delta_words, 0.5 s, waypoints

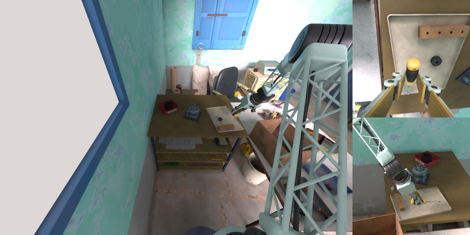R 555 728 912, -19 86 47, -98 -21 -3, 32. Base. Camera 837, 0 66 75, 100 0 0

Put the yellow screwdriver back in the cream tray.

R right 7 down 44 away 4 tipaway 6 ccw 6 tipright 5 close 9 B500500500
